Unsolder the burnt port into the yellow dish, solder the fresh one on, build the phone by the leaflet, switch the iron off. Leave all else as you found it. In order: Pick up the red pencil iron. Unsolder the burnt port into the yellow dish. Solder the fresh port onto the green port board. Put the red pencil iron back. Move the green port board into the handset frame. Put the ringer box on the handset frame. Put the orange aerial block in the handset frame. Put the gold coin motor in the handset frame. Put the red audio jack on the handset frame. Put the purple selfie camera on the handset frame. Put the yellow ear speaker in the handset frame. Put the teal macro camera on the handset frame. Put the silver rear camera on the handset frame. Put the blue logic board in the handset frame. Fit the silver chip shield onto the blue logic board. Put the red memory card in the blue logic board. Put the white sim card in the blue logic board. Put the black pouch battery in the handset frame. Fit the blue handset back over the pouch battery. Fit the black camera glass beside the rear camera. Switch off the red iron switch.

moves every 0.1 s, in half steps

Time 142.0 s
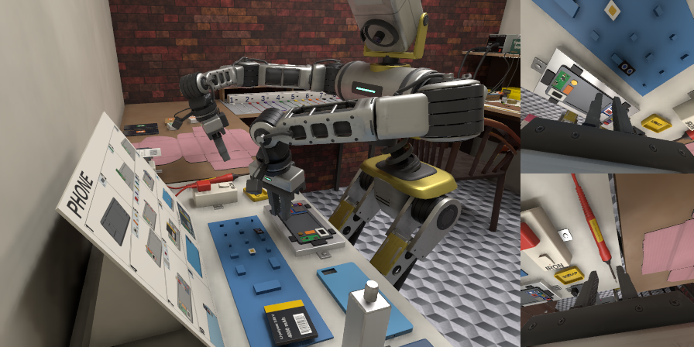C522 R475581479533594510470500595033e488529538 L512592412512597521423496563019e569524371

L467500446486440507500e514488493
L469500447486440504500e511484496
L469500447485442503500e502486501
L470500446485442503500
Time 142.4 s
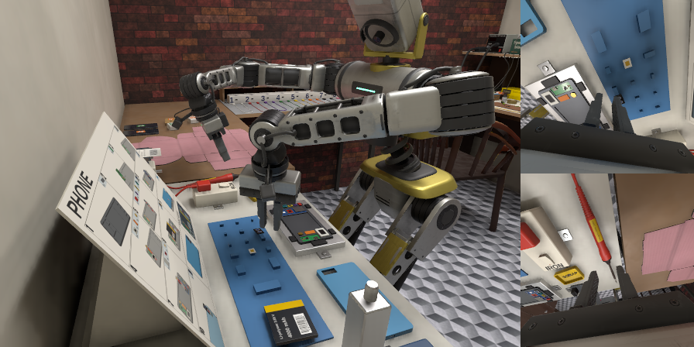C522 R475581479533594510470500595033e488529538 L506592402502599515404498529019e571521370

L470500446484442500500
L472500447486442498500
L475500450487446497500
L480500456488452495500e483490514
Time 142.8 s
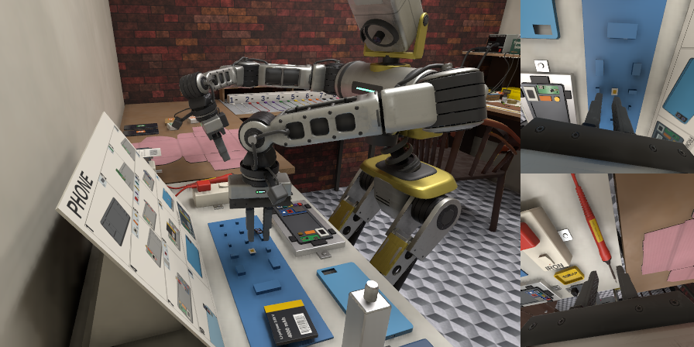C522 R475581479533594510470500595033e488529538 L499592390499600505401499487019e569520372

L485500469491464498500
L490498481496478499500
hold
L498500499498498499500
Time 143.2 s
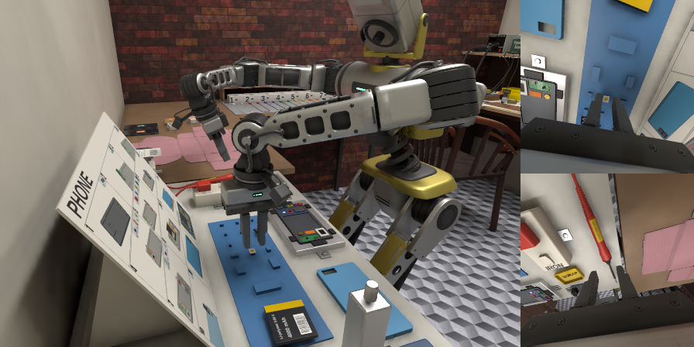C522 R475581479533594510470500595033e488529538 L497592385500600501405500469019e566519373

hold
hold
hold
hold
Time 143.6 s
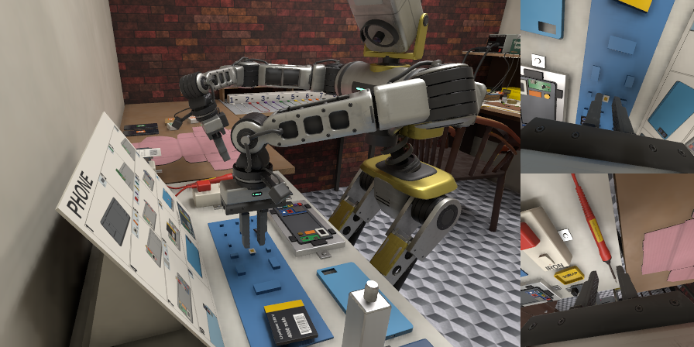C522 R475581479533594510470500595033e488529538 L497592385500600500405500469019e566519374

hold
L500508500499500502500
L500516500
L503522500
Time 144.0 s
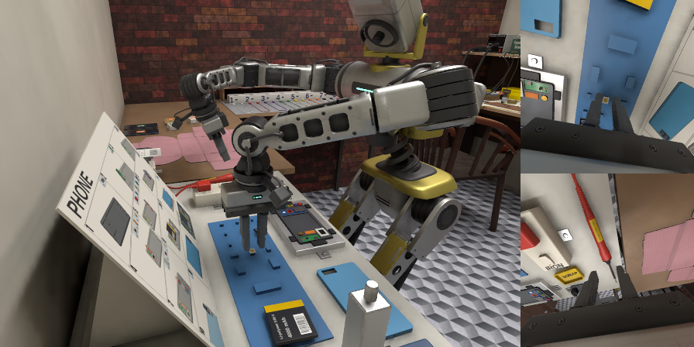C522 R475581479533594510469500595033e488529538 L497594386500600499405499469019e566520374

L500520500
L500518500
L500514500
L500510500
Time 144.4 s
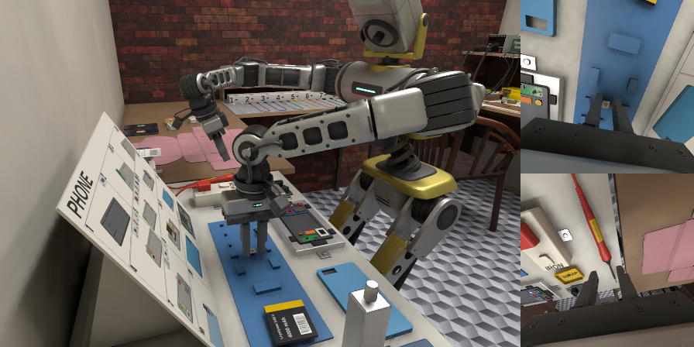C522 R475581479533594510469500595033e488529538 L497597386500600499405499469019e566522373

L500506500
hold
L500502500
hold
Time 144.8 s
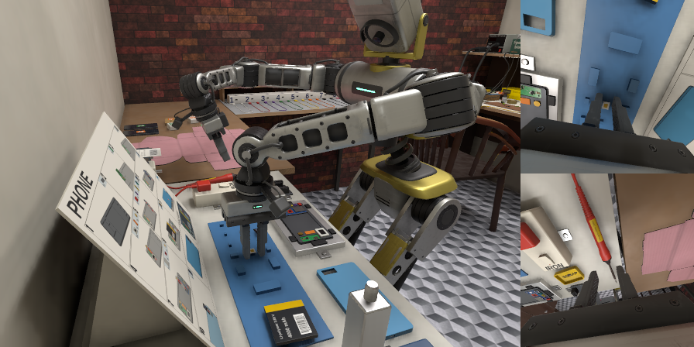C522 R475581479533594510470500595033e488529538 L497598386500600499405499469019e566522373

hold
hold
L500498500
hold
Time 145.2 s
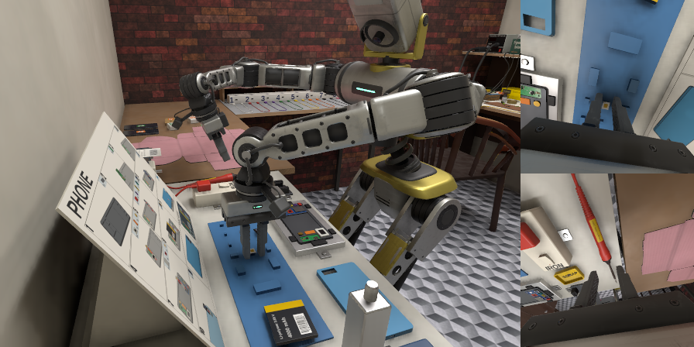C522 R475581479533594510470500595033e488529538 L497598386500600499405499469019e566522373

hold
hold
hold
L500500500500500500497
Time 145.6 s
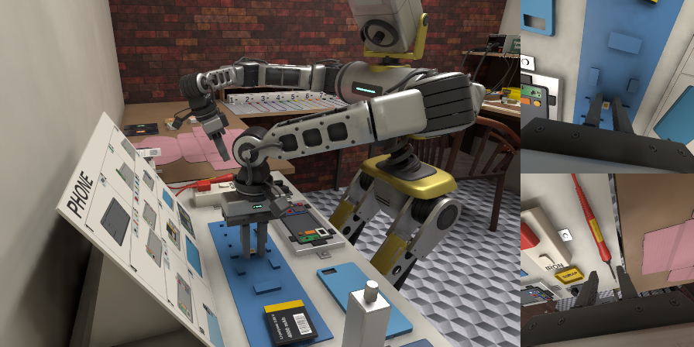C522 R475581479533594510470500595033e488529538 L497598386500600499405499469019e566522373

hold
L500500500500500500497
hold
L500500500500500500497
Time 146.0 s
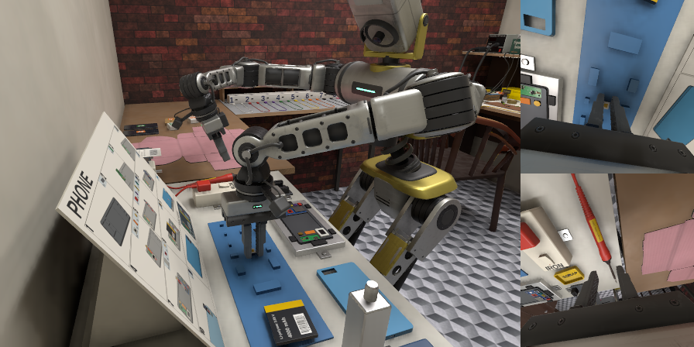C522 R475581479533594510470500595033e488529538 L497598386500600499405499469013e566522373

hold
hold
hold
hold
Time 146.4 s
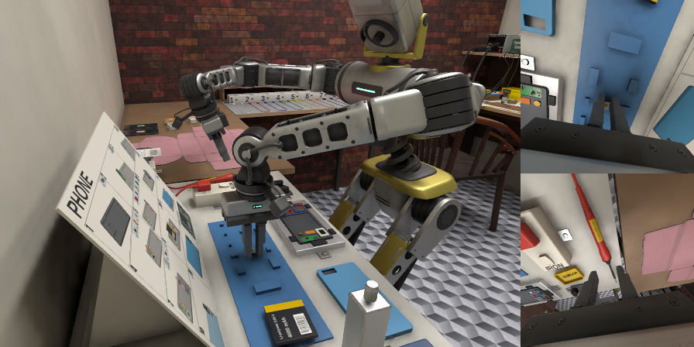C522 R475581479533594510470500595033e488529538 L497598386500600499405499469011e566522373

hold
L500494500
L500488500
L502482504
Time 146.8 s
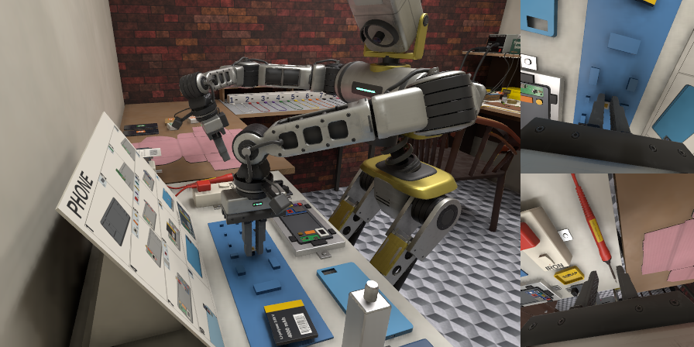C522 R475581479533594510470500595033e488529538 L497596386500600499405499469011e566522373

L505478510
L515482531493500496500
L529488556485500493500e487470515
L537492574481500489500e476468525
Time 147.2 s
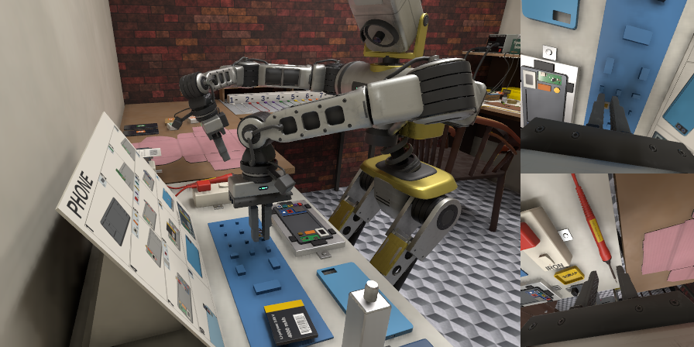C522 R475581479533594510470500595033e488529538 L502593394503600492405501469011e565518375

L543494582479500487500e470468532
L544496585480500486500
L544496585480500486500
L540496579481500489500
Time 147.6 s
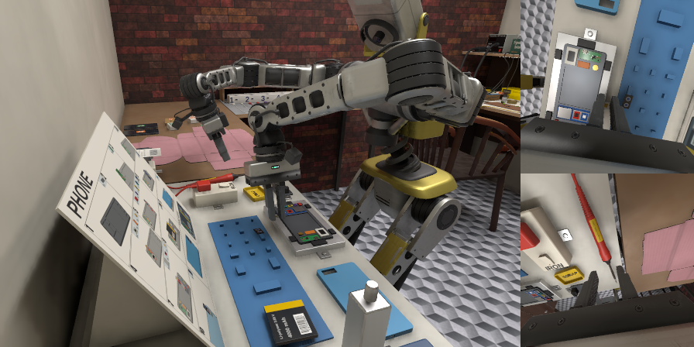C522 R475581479533594510469500595033e488529538 L510592410512597479405504469011e558512382

L534496568482500490500
L524496549488500492500
L515498529494500495500e482490527
L508500512e493490515
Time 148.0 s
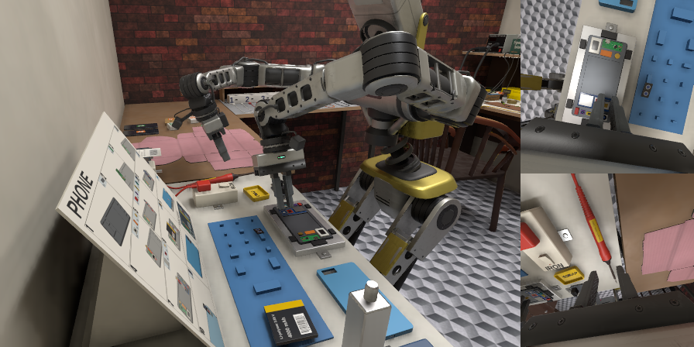C522 R475581479533594510469500595033e488529538 L516591421517594469405506468011e552510390

Le499500502
hold
L500500500
hold
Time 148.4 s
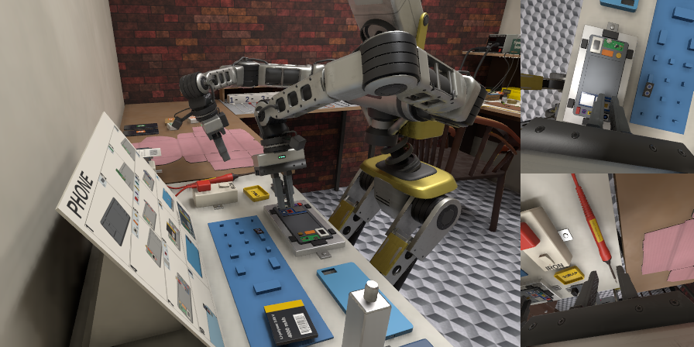C522 R475581479533594510469500595033e488529538 L516591422517594469405507468011e552510391

hold
hold
hold
L500506500497500500500
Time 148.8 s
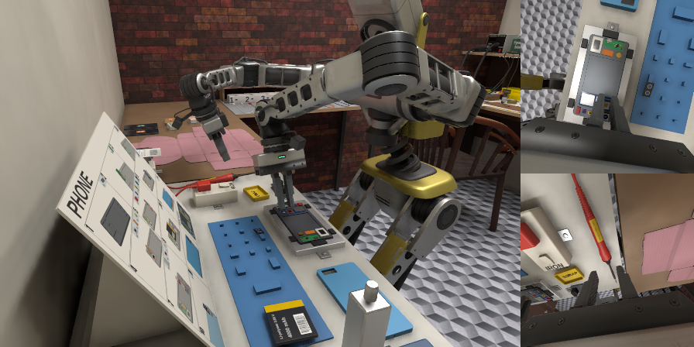C522 R475581479533594510470500595033e488529538 L516591422517594469405507468011e552510391

L499514502
L499514502
L498510499
L500506497
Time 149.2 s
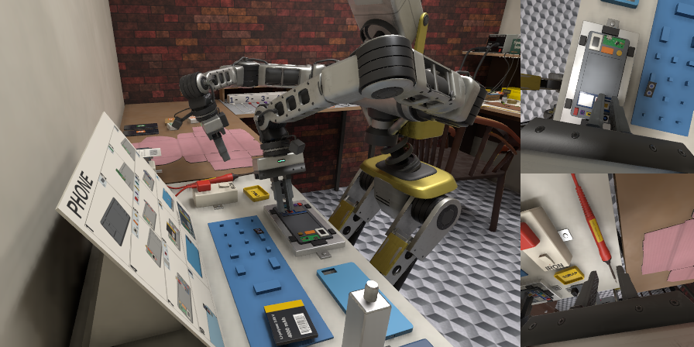C522 R475581479533594510470500595033e488529538 L516594422517593468405506468011e550511391

L500506500
hold
L499502502
L495500503
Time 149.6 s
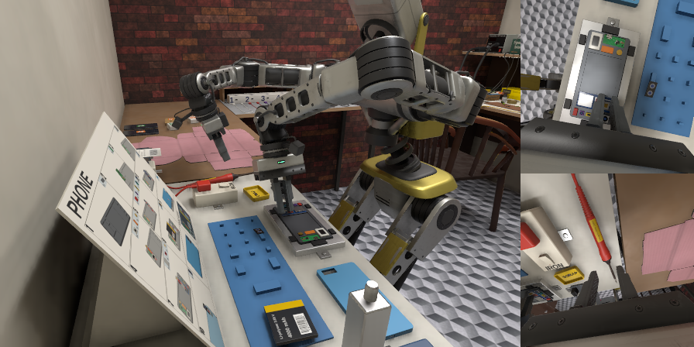C522 R475581479533594510470500595033e488529538 L515594422517593468405506468011e550511392

L493500505
hold
L499500502
hold
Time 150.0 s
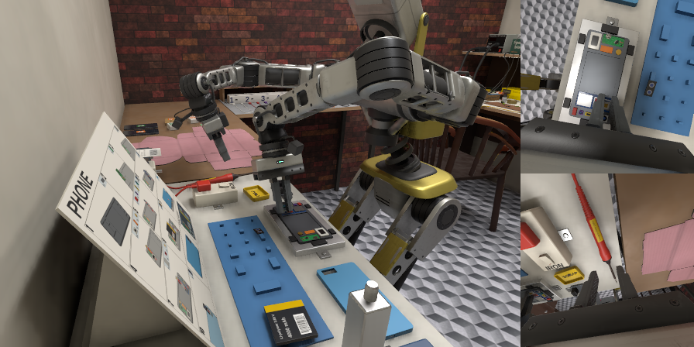C522 R475581479533594510469500595033e488529538 L515594422517593468405506468011e550512392

L499500502502500501505
hold
hold
hold
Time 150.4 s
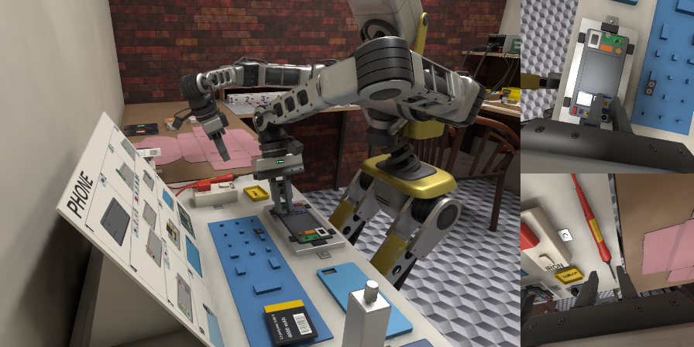C522 R475581479533594510470500595033e488529538 L515594422517593469405506468016e550512392

hold
hold
L500494500
L501490498
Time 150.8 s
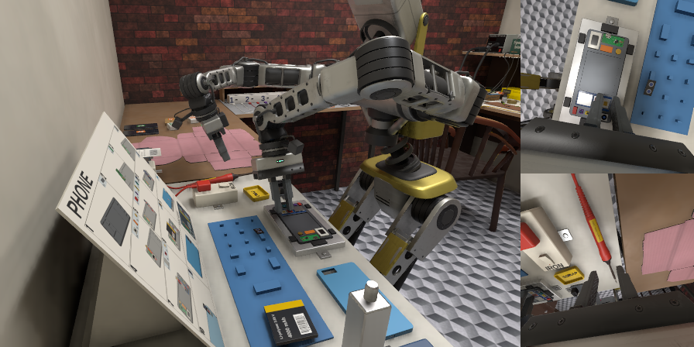C522 R475581479533594510470500595033e488529538 L515593422517593469405506468016e550511392

L501488490
L498490477502500501540
L496494452507502504540
L497498426509504505534e546496450
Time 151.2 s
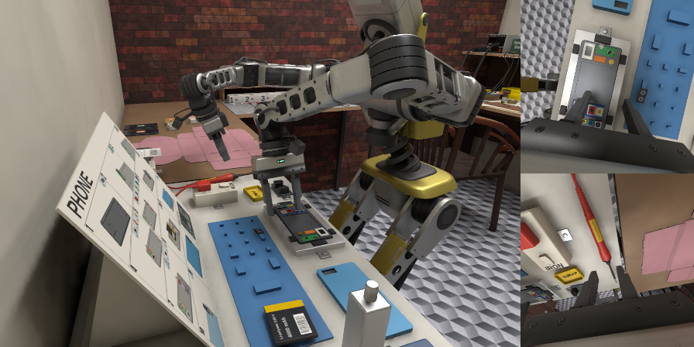C522 R475581479533594510470500595033e488529538 L514592415515595472405506469068e554511387

L499500409510502506500e557500443
L497498402513502506500e562506443
L495498398513504506500
L495498398513504506500
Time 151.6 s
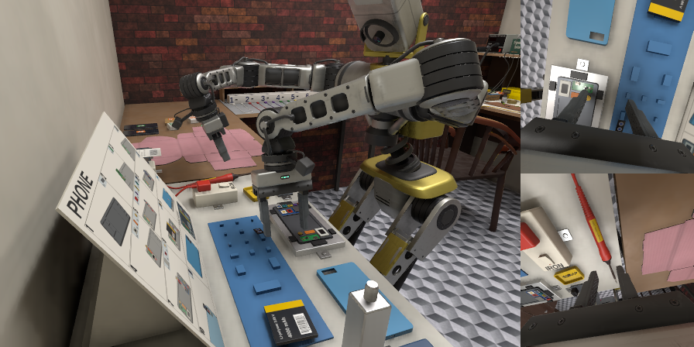C522 R475581479533594510470500595033e488529538 L514591394510598480404504472068e567512375

L495500398513502506500
L495498398513502506500
L495498398512504508500e542514475
L496498400512504508500
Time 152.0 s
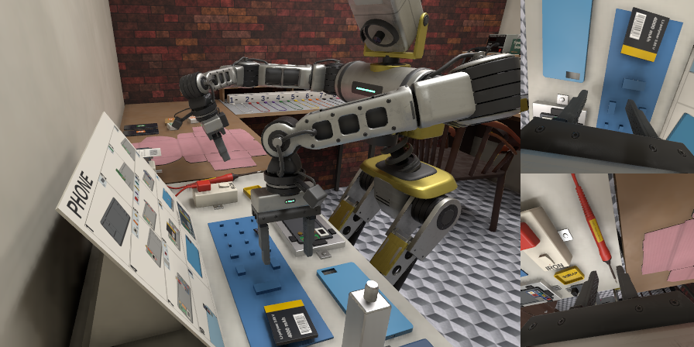C522 R475581479533594510470500595033e488529538 L513591374506599489403503474068e578516368

L495498398512504505500
L496498400512504505500
L495498407512502505500
L496498418510502506500
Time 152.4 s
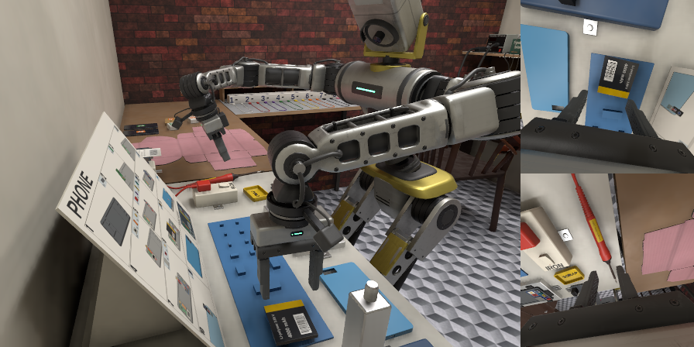C522 R475581479533594510470500595033e488529538 L512591351501600500403501476068e581521366

L495498441507502504500
L497498463503502503500
L499500483e495496503
hold
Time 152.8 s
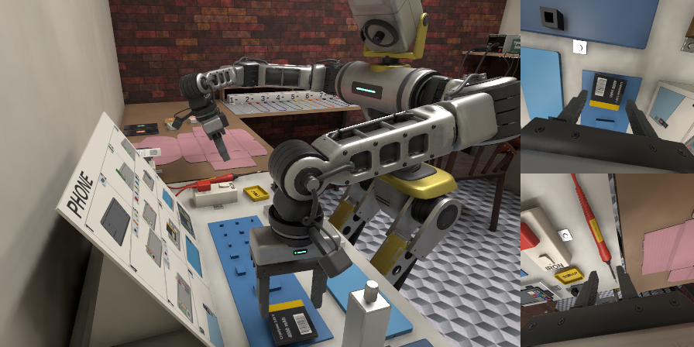C522 R475581479533594510469500595033e488529538 L511591344499600502403500477068e579523366

L500498500500500500500
hold
hold
hold
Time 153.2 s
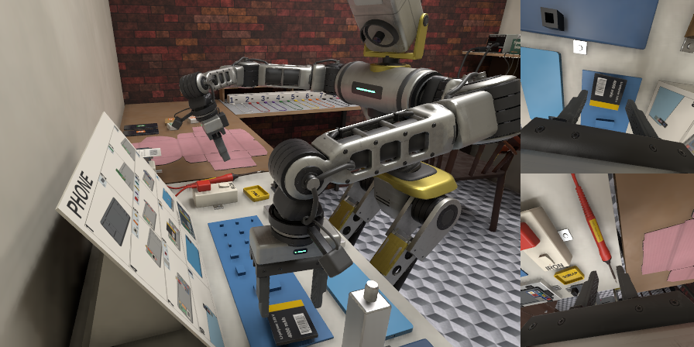C522 R475581479533594510470500595033e488529538 L511590344499600502403500477068e579523366

hold
hold
L500510500
L500518500500498500500
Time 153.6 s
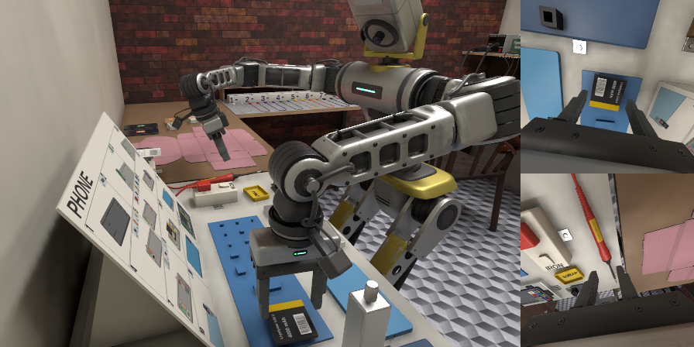C522 R475581479533594510469500595033e488529538 L511592344500600502403500477068e579523366

L500520500
L500518500
L500516500
L500514500
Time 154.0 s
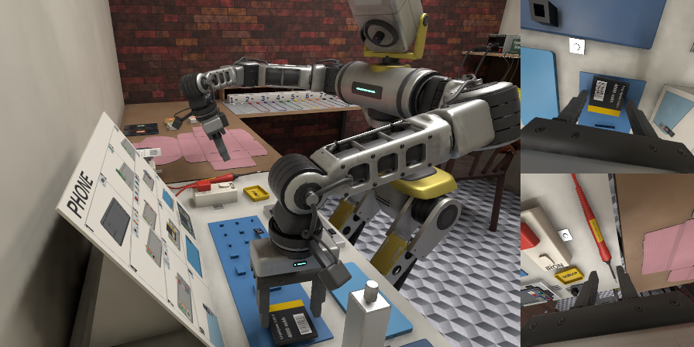C522 R475581479533594510469500595033e488529538 L512596344499600502403500477068e578525366

L498510499
L498506499
hold
hold
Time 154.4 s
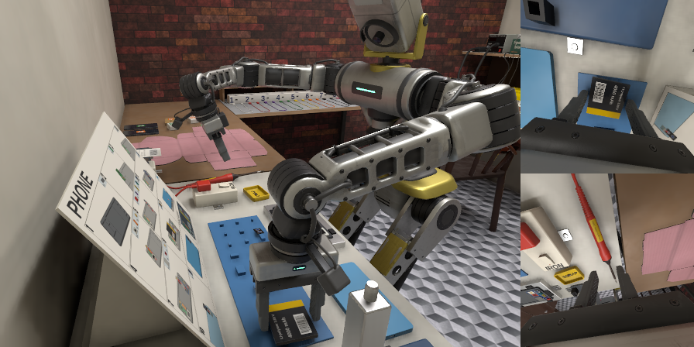C522 R475581479533594510469500595033e488529538 L511597344499600502403500477068e578526366

L500500500500500500497
L500500500500500500496
hold
L500500500500500500497
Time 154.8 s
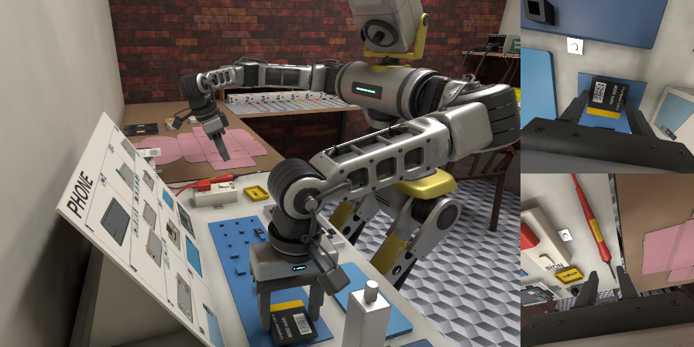C522 R475581479533594510470500595033e488529538 L511597344499600502403500477062e578526366

hold
L500500500500500500497
hold
hold
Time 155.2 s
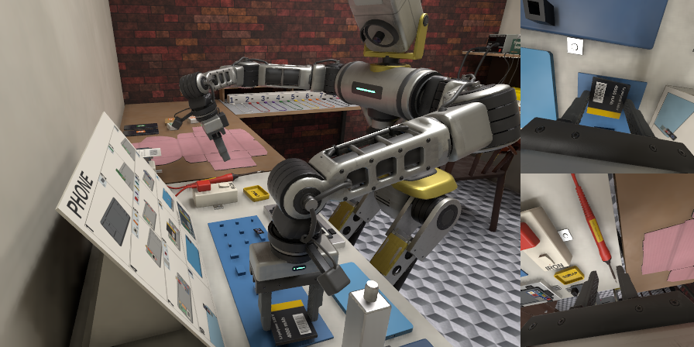C522 R475581479533594510470500595033e488529538 L511597344499600502403500477061e578526366

L500500500500500500496
L500500500500500500508
hold
hold
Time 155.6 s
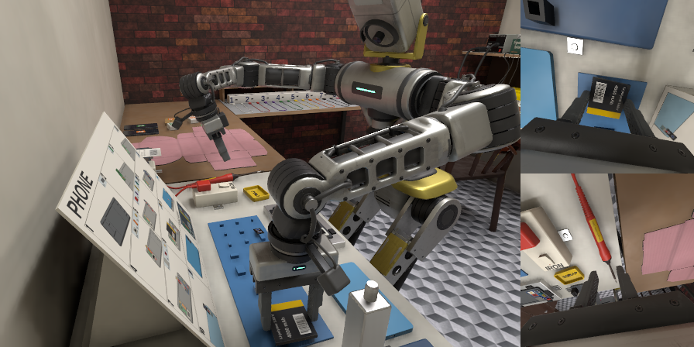C522 R475581479533594510470500595033e488529538 L511597344499600502403500477061e578526366

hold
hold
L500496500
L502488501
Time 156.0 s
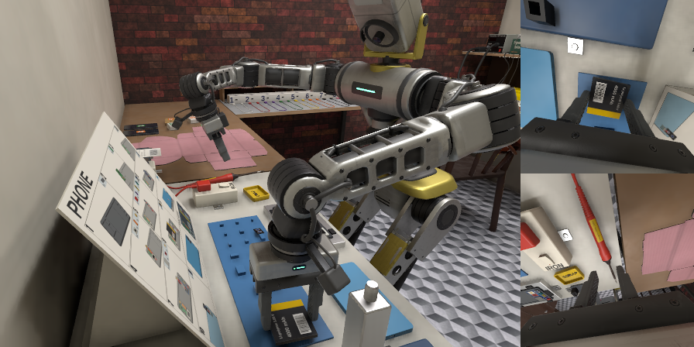C522 R475581479533594510470500595033e488529538 L511596344500600502403500477061e578526366

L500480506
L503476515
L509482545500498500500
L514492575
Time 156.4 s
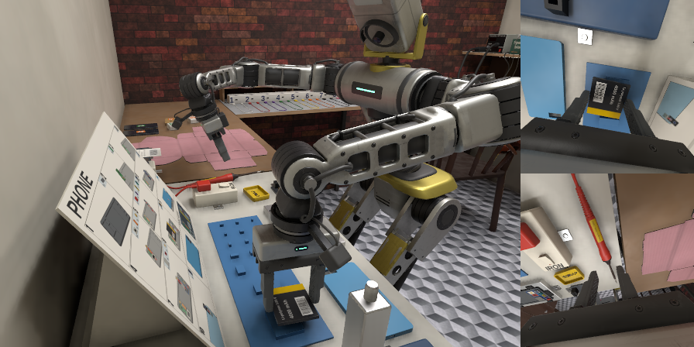C522 R475581479533594510470500595033e488529538 L513592351499600502403500476062e581523365

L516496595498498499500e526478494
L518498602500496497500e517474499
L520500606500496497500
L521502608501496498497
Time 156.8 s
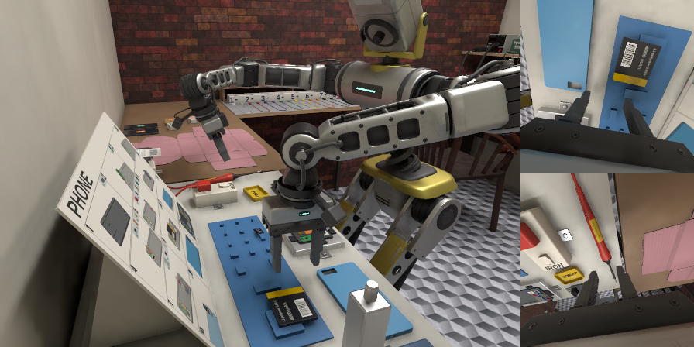C522 R475581479533594510470500595033e488529538 L517592373500600501404501473059e585518364

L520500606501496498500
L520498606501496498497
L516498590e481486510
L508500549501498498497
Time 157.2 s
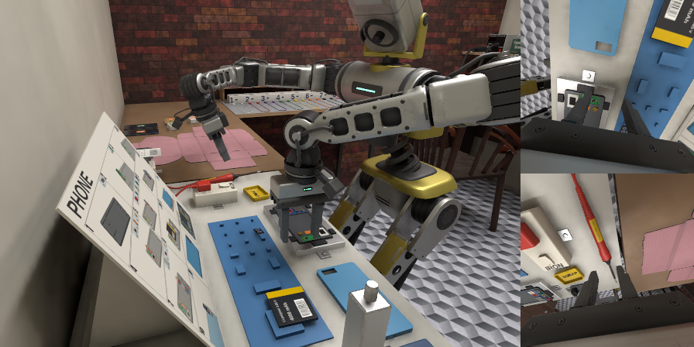C522 R475581479533594510469500595033e488529538 L520592393501600501404501471051e584516365

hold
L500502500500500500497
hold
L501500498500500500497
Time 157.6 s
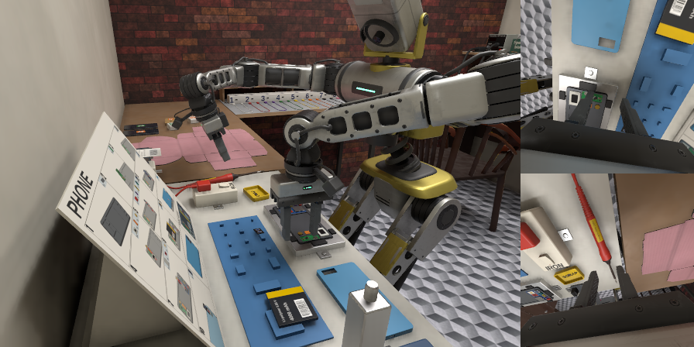C522 R475581479533594510469500595033e488529538 L520592393501600501404501471048e583515366

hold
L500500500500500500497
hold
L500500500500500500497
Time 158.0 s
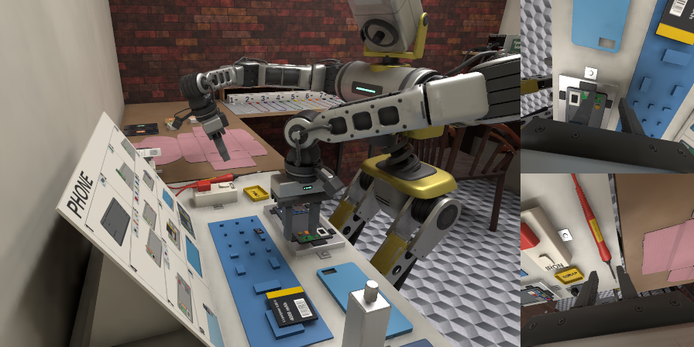C522 R475581479533594510469500595033e488529538 L520592393501600501404501471039e583516366

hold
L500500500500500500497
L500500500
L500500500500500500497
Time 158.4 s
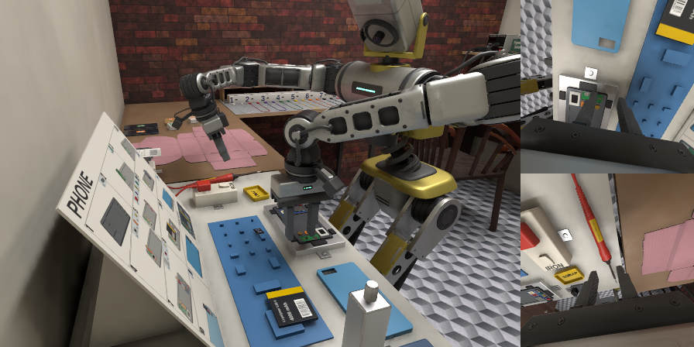C522 R475581479533594510470500595033e488529538 L520592393501600501404501471036e583516366

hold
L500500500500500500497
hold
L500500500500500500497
